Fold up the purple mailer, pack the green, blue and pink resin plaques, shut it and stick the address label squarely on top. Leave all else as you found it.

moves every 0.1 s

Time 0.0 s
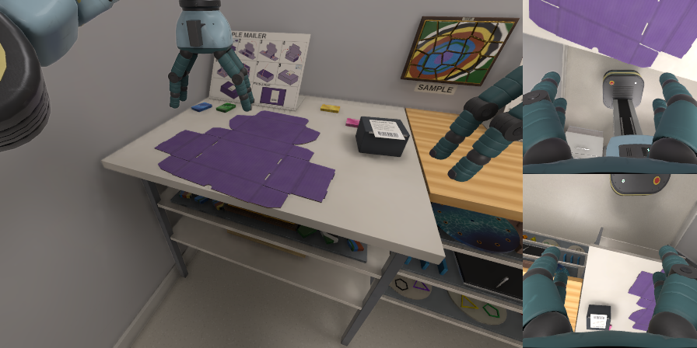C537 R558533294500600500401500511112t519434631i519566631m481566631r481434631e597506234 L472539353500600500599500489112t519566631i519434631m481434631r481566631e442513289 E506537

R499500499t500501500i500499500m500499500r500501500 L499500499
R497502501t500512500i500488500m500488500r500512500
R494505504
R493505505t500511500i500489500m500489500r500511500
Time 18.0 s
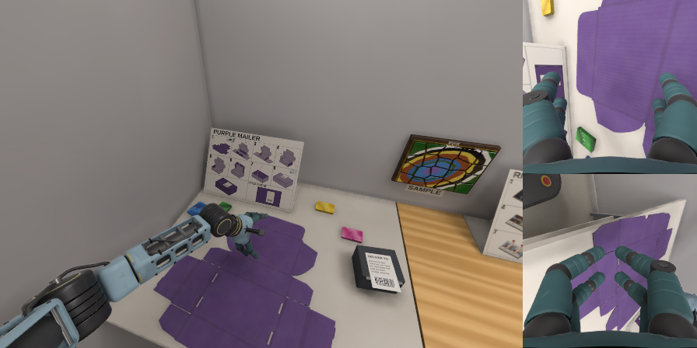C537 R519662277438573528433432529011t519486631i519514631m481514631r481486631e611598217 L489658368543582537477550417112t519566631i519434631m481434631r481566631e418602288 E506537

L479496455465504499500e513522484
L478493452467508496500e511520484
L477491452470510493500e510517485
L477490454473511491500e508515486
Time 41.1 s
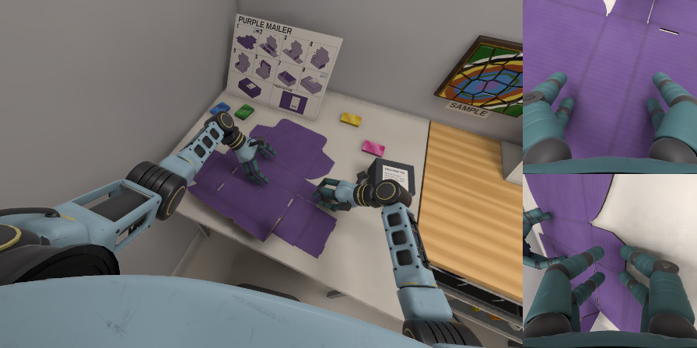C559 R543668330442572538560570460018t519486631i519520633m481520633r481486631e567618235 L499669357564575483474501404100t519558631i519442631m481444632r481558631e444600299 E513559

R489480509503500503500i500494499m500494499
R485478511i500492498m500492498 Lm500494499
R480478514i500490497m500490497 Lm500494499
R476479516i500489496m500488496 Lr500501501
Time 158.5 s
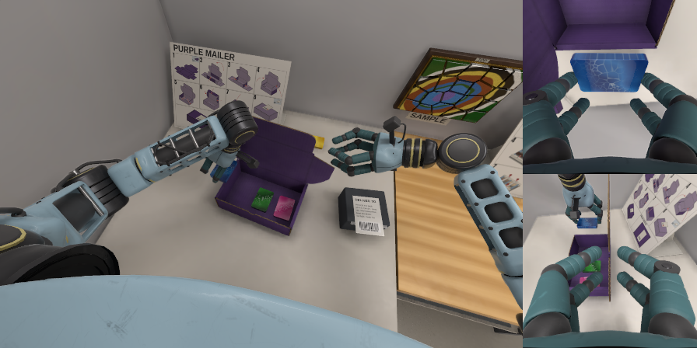C559 R540612330416543535539502592017t519483631i519516631m481517631r481483631e601598236 L466640338465592515459499409071t518543631i519455631m481465631r481535631e418599294 E513559

L542557486
L526567490
L511563494
L503551497
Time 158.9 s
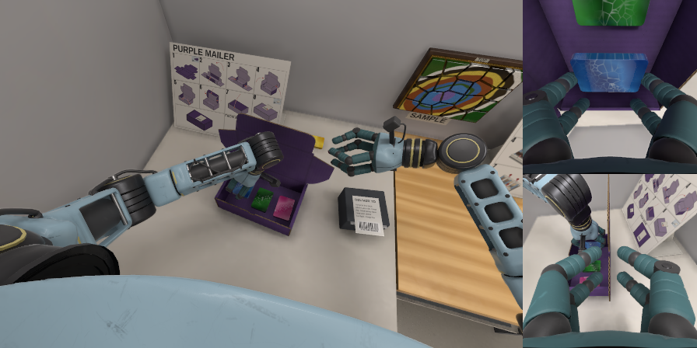C559 R540612330416542535539502592017t519483631i519516631m481517631r481483631e601598236 L478660334464592514461499408071t518543631i519455631m481465631r481535631e429604292 E513559

L499533498
L498519499t500496500i500507500
L499509499500500499500t500498500i500503500
Lt500501500i500499500
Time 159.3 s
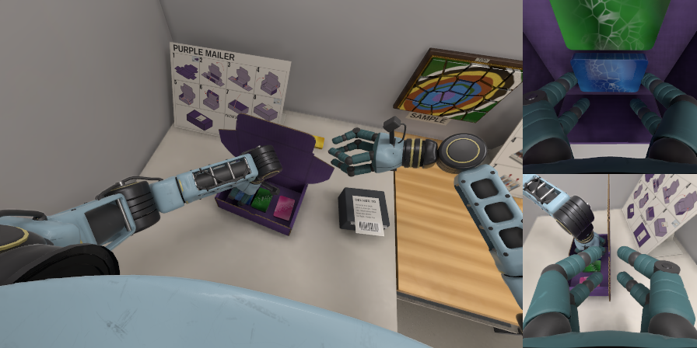C559 R540612330416542535539502592017t519483631i519516631m481517631r481483631e601599236 L478669334465593515461500408072t518543631i519455631m481465631r481535631e431605290 E513559

Lt500503500i500497500m500497500r500503500
Lt500505500i500495500m500495500r500505500
Lt500509500i500491500m500486500r500514500
Lt500504500i500495500m500487500
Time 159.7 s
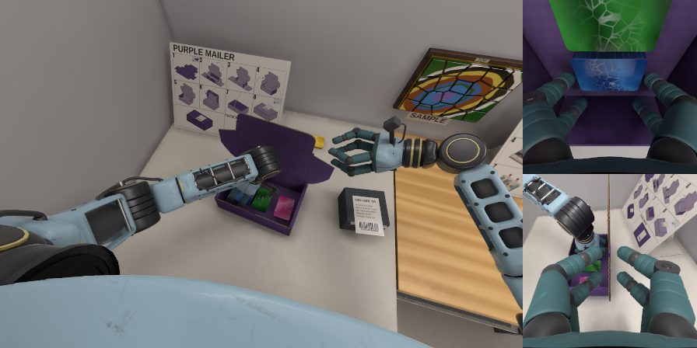C559 R540612330416542535539502592017t519483631i519516631m481517631r481483631e601599236 L478669334465593514461500408082t518549631i519450631m481460631r481540631e431606290 E513559

L499500499i500499500
Li500503500
hold
hold
hold
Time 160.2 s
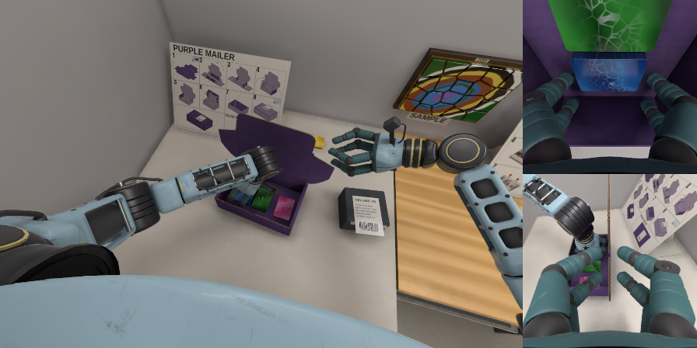C559 R540612330416542535539502592017t519483631i519516631m481517631r481483631e601599236 L478670334465593514461500408084t518550631i519450631m481451631r481549631e431606290 E513559

hold
L499495499
L499488499
L499477500
L499466500t500495500i500504500m500504500r500496500
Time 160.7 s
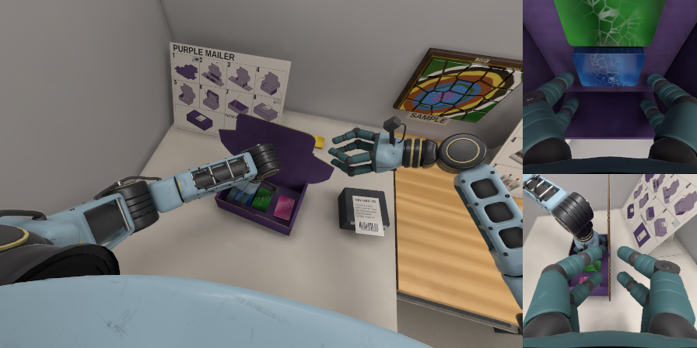C559 R540612330416542535539502592017t519483631i519516631m481517631r481483631e601599236 L478666334466593515461500408084t518550631i519450631m481451631r481549631e430605290 E513559

L500453500t500487500i500512500m500513500r500487500
L499444499t500487500i500512500
L496449498496500491500t500487500i500512500m500512500r500488500
L491462496490499479500t500488500i500512500m500512500r500488500e468493498
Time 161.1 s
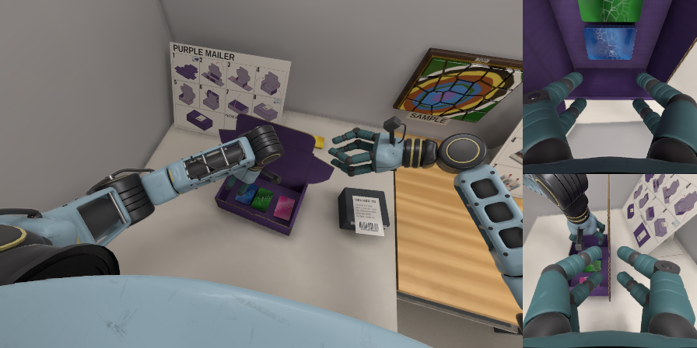C559 R540612330416542535539502592017t519483631i519516631m481517631r481483631e601599236 L478650334468594514460500408059t518536631i519462631m481462631r481537631e427603292 E513559

L485476493486499469500t500488500i500512500m500512500r500488500
R498499499500500500500 L481484492484500464500t500488500i500512500m500512500r500488500
L479489490484500463500t500488500i500512500m500512500r500488500
L479493490484500462500t500495500i500511500m500511500r500490500
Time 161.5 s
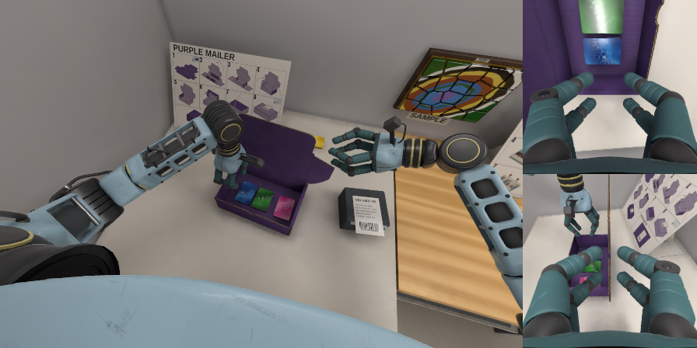C559 R540611330416542535539502592017t519483631i519516631m481517631r481483631e601599236 L474644331504600498461500408030t518522631i519475631m481476631r481524631e412601286 E513559

L479495489484500462500t500495500i500505500m500505500r500495500
L479497489484499463500t500499500
L484498492488499472500t500492498i500510497m500510497r500490497
L490499496t500498500i500504499m500504499r500496499
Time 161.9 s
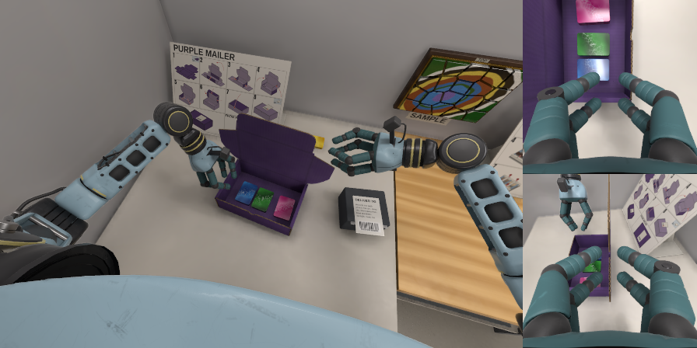C559 R541611330416542535539502592017t519483631i519516631m481517631r481483631e601599236 L469642327544588481461500408019t518517631i519482631m481482631r481518631e400601276 E513559

Lt500493498i500512496m500511496r500489496
Lt500503501i500498501m500497501r500503501
L500500499500500500500
Li500494502
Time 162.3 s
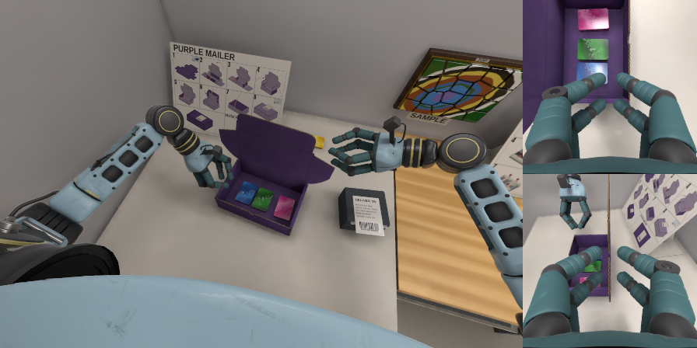C559 R540612330416542535539502592017t519483631i519516631m481517631r481483631e601599236 L468642327548585479461500408013t518515630i519486630m481486630r481514630e399601275 E513559

Le503503499
Le509509496
Le515514493
hold
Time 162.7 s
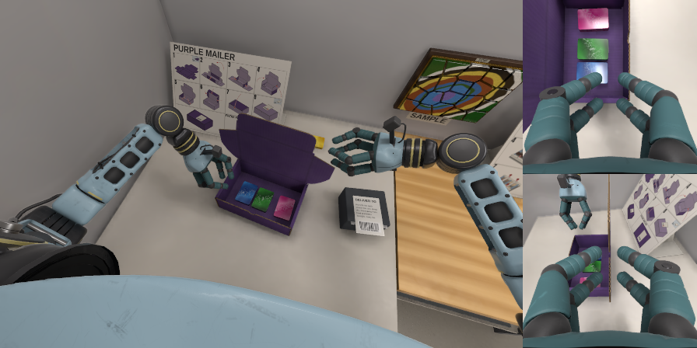C559 R541612330416542535539502592017t519483631i519516631m481517631r481483631e601599236 L468642327549585479461500408018t518517631i519483631m481483631r481517631e401603273 E513559

hold
hold
hold
R486498503 L500510499
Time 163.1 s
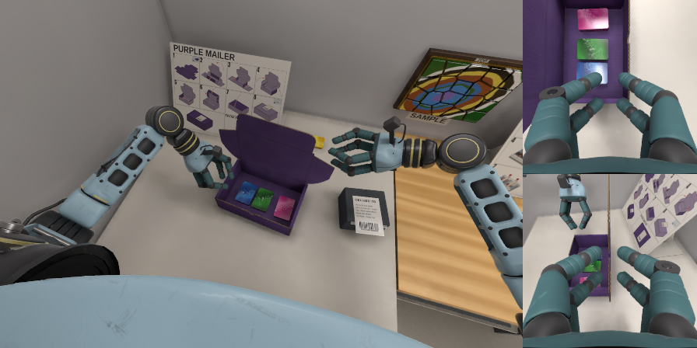C559 R540612330416542535539502592017t519483631i519516631m481517631r481483631e601599236 L468642327549585479461500408018t518517631i519483631m481483631r481517631e403604273 E513559

R472497508t500504501i500496501m500495500r500505500 L500521498
R457497514 L500529498
R452498517t500505500i500496500m500495500r500505500 L499528499
R463498513t500506500i500494500m500495500r500506500 L499519499
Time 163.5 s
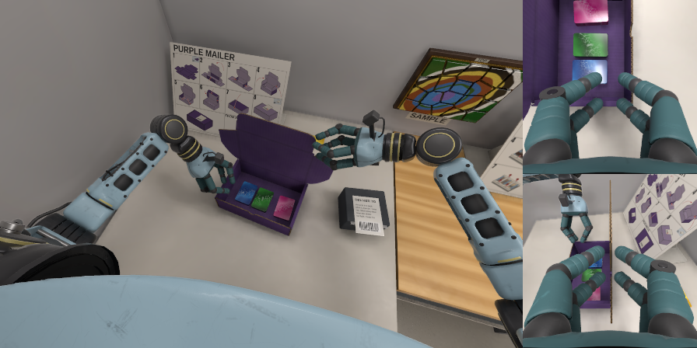C559 R529611334416542534539502592010t519487631i519513631m481513631r481487631e597601242 L468650327549585479461500408018t518517631i519483631m481483631r481517631e404606272 E513559

Rt500506500i500494500m500495500r500505500
R494499501t500505500m500495500r500505500 L500504498m500499501
R499500500502501500500t500505500i500494500m500495500r500506500
R499501499508499497500t500506497i500491496m500492496r500508496 Lr500501501
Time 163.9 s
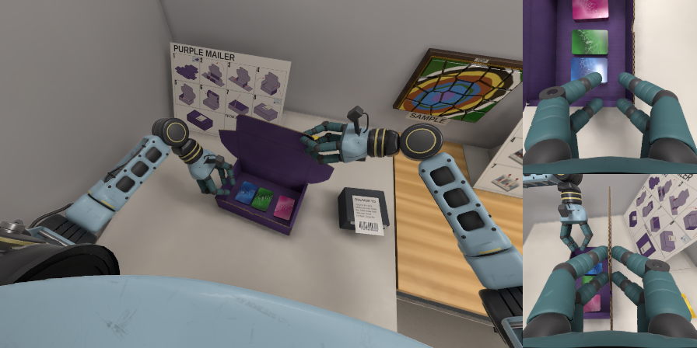C559 R524611336416542535539501592000t519492632i519509632m481509632r481492632e594601246 L468652328548585480461500408018t518517631i519483631m481484630r481517630e404606272 E513559

R498502496517496492500t500517490i500475485m500476485r500523485
R496503492527494486500t500525483i500463471m500464472r500535472
R495504488535492482500t499526481i500460466m500463469r500539467 Lm500498501
R494507485540491479500t499525483m500464471r500538468
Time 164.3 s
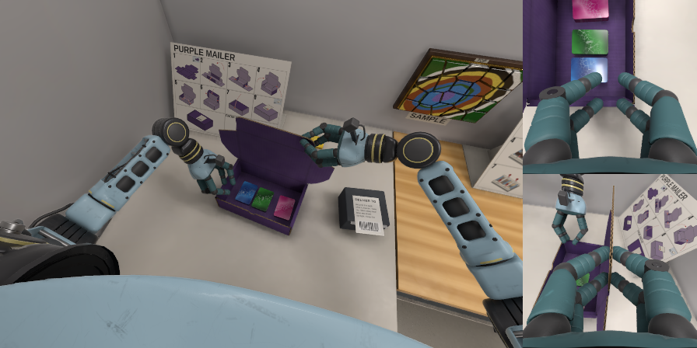C559 R523611334419542541533474591000t519495630i519508631m481505630r481493631e596602242 L468652328548585480461500408018t518517631i519483631m481484630r481517630e404606272 E513559

R494509485541491477500i500461468r500539468 Lr500501501
R495512486542491475500i500461467m500465472r500538469 Lm500499502r500501502
R495514488541492473500
R496516490541494472500 Lm500499502r500502502
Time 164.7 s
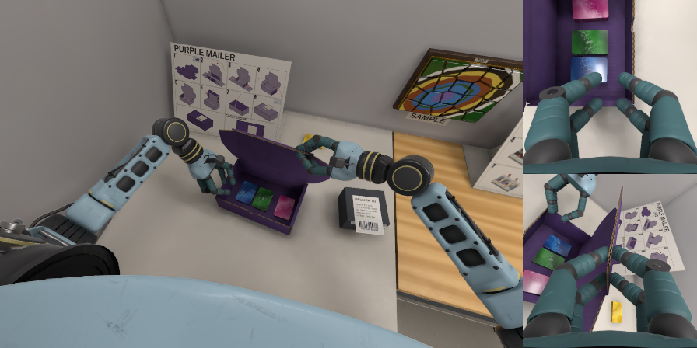C559 R522614330426540554512429569000t519496630i519508631m481505630r481493631e598603234 L468651328548585480461500408018t518517631i519483631m481483631r481516631e404606273 E513559

R497516492536495474500r500539467
R499508497514498489500
R502498502488500506500t500519489i500468479m500472481r500532478 L497503501500500500500m500498501
R504490508466504521500t500507497i500488495m500490495r500512494 L482494511503499501500r500503501
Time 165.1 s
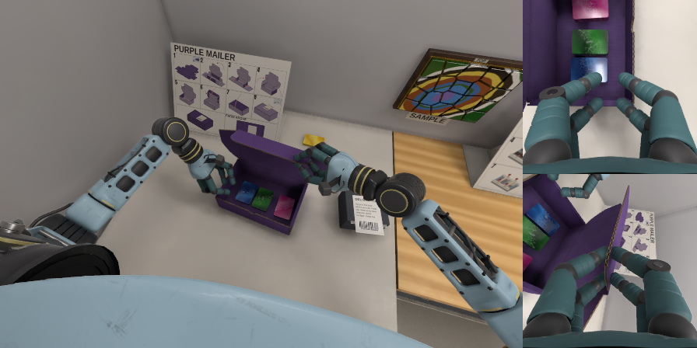C559 R521616329430538561498414551000t519495630i519507630m481505630r481493631e598603230 L468651328548585480461501408018t518517631i519483631m481483632r481516631e404606273 E513559

R506488510458505526500t500499500i500501500m500501500r500499500 L465483524508498502500e486491500
R506490508465505522500t500497500i500504500m500503500r500497500 L455474539511497503500m500499500r500502500
R509493502477503514500t500496499i500505500m500504500r500494500 L457468548513496504500m500500499r500500499
R522496491t500491500i500509500m500508500r500491500 L468468556513496505500m500501499r500499499
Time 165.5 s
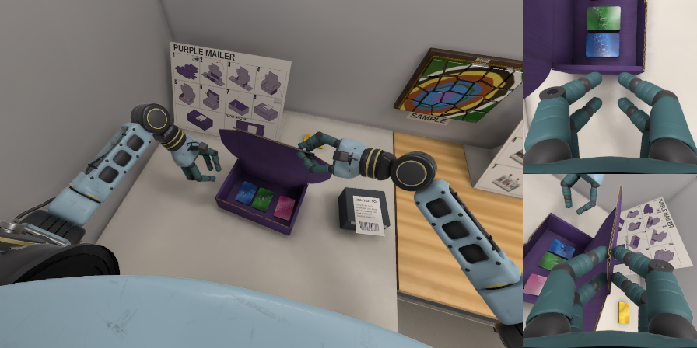C559 R523613330423541549520443579003t519492630i519511631m481509630r481490631e598603235 L455645338546588490464509407018t518517631i519483631m481482632r481518632e400602273 E513559

R539499483494502501500m500508500 L482468561514496505500
R549505478489509492500i500504500m500506501 L502469563514496505500
R552513479480517482500i500501500r500498500 L517471559513496504500
R548523484473524475500 L519479542509497503500
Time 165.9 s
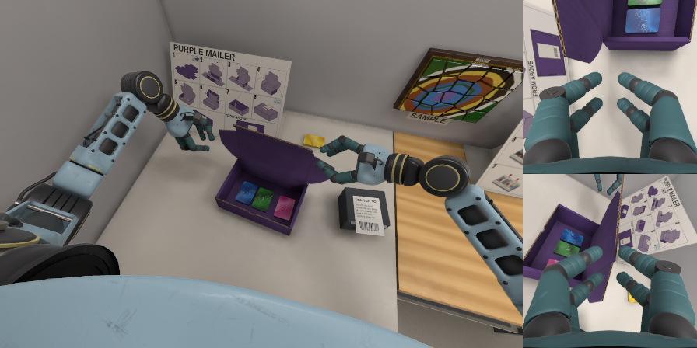C559 R536614325430552549523452584018t519484631i519518631m481517631r481483631e605596228 L452635359542591505467520408018t518517631i519483631m481483631r481518631e404598285 E513559

R544531490471528472500 L512489522506498502500
R534540498471529471500
R525543504472528472500
R514532505480521479500
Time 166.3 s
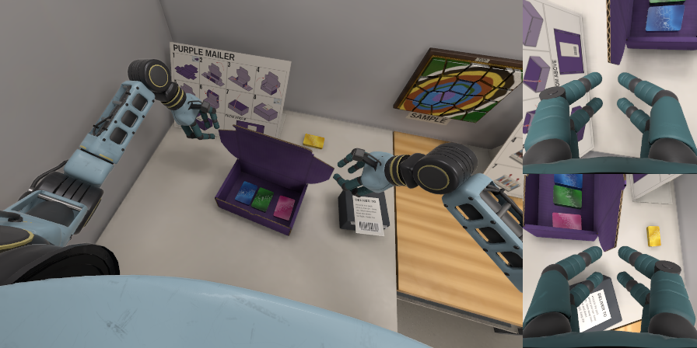C559 R549628323466584542538471588018t519484631i519517631m481517631r481483631e606594235 L455632365540591510468524408018t518517631i519483631m481483631r481518631e407597289 E513559

R507517504489512488500
hold
hold
hold
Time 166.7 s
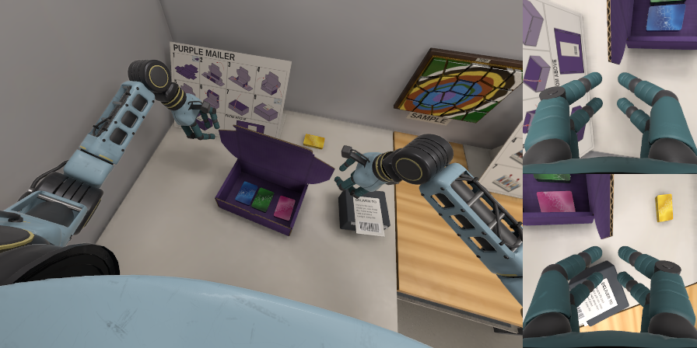C559 R551632324479591537544476586018t519484631i519517631m481517631r481483631e603595240 L455632365540591511468525408018t518517631i519483631m481483631r481518631e407597288 E513559

L500499499
R487500505 L512500494
R465500515 L535500484
R454500518t500504500i500496500m500495500r500505500 L545500479499500500500t500495500i500504500m500506500r500494500
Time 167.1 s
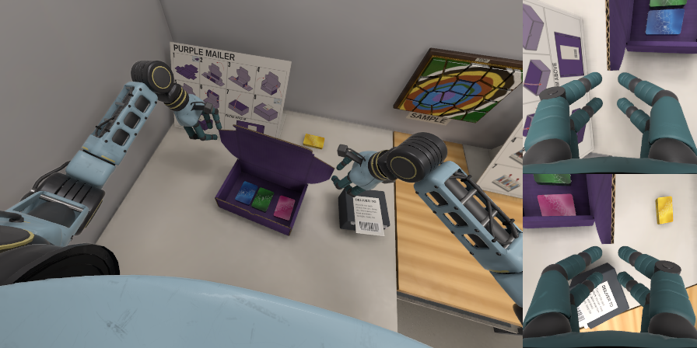C559 R548632326479591536544475586018t519484631i519517631m481517631r481483631e601597243 L459632363540591511468525408018t518517631i519483631m481483631r481518631e408598288 E513559

R462499514 L537499482
R478499507500500500500i500496500m500495500r500505500 L520499490t500495500i500504500m500506500
Rt500504500i500496500m500495500r500505500 Lt500495500i500504500m500506500r500494500
R496500497498509502500i500496500m500495500r500505500 L502499494498490500500t500495500i500504500m500506500r500494500
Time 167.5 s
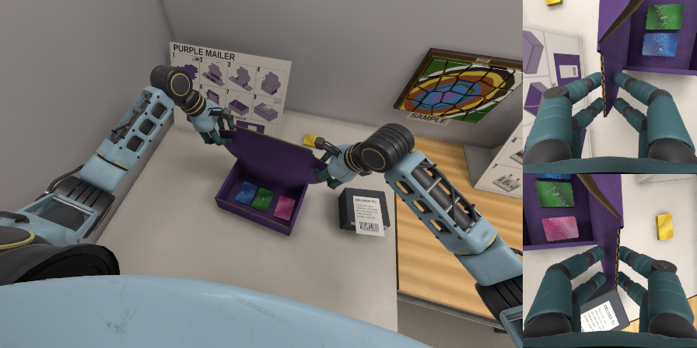C559 R538632329479591536544476586009t519488631i519513631m481512631r481488631e594599250 L468632359540591510468524408008t518511631i519487631m481489631r481512631e411600288 E513559

R495500492494526505500t500504500i500496500m500495500r500505500 L499500490493473501500t500495500i500504500m500506500r500494500
R491500487491543508500t500504500i500496500m500495500r500505500 L498500484488458502500t500495500i500504500m500503499r500494499
R487500484489552511500t500504500i500496500m500499499r500505500 L499500480485449500500t500500499i500504500m500501499r500499499
R484500485491555513500t500499500i500496500m500499499 L501501478484446498500t500500499i500504500
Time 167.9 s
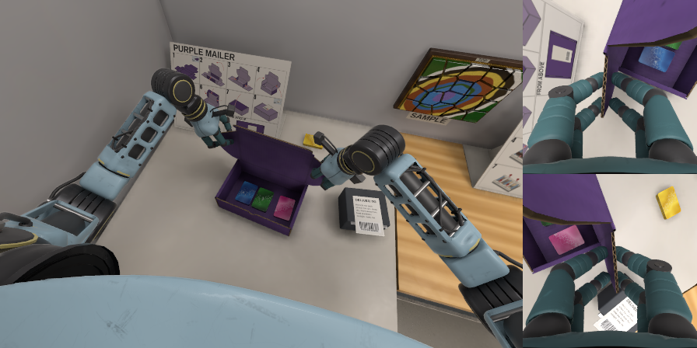C559 R536632326486593535575487565001t519491631i519509631m481511632r481494631e589603250 L468632355534593514505513401001t518509632i519491631m481489633r481506631e411603284 E513559

R482501487493555515500i500495500e468521495 L504501477484444494500t500493497i500506497m500512495r500493497
R480501489496556517500t500511495i500486493m500478490r500515492e466521491 L507501477485444491500t500481491i500521488m500530484r500476487
R478501492499556518500t500522488i500472481m500464478r500528480e464521488 L511501479486444488500t501472484i500533476m500541471r500465474
R477501495503556519500t500530481i500464470m500456466r500537468e461520485 L513501481488445485500t501471481i500537470m500543465r500463469
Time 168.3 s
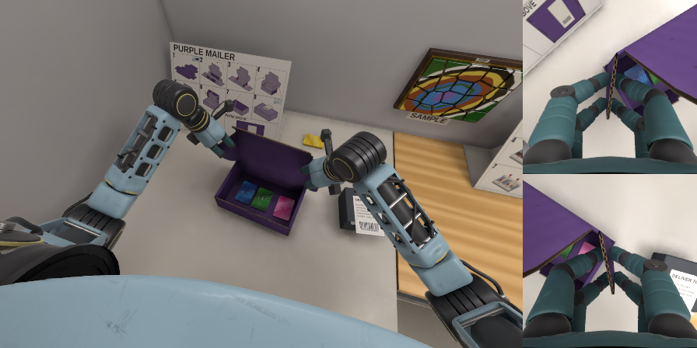C559 R530633323492593536599506508000t519491631i519505630m481510632r481497630e578610247 L470633348531593519563494423000t518507631i519494630m481491632r481503630e415609277 E513559

R478501499506555519500e460519483 L515501483490445483500
R480505495513546515500m500458467e464519472 L512505481496455480500t500472481m500542466
R482511486520530507500i500466472r500537468e473518454 L504511477505472479500r500463468
R484517477527514498500m500459468e483516436 L495517472515489479500i500535472m500541467
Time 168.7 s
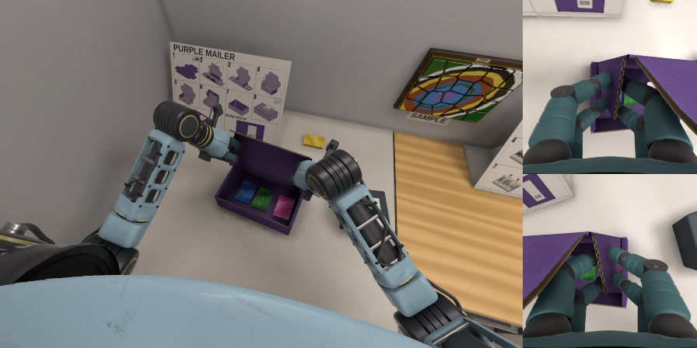C559 R523634322499587549587525458000t519492630i519504630m481509631r481496631e566617239 L473634343537587532590474466000t518507631i519495629m481492631r481504630e421616262 E513559

R486523472531504491500e491510426 L490523470522501480500
R488527472532499488500t500528482i500467473r500538466e494504425 L489527472524506481500
R490530475531496486500e494498430 L490530475525508484500i500534473r500461466
R492532478528493485500e494494439 L490531480525509488500
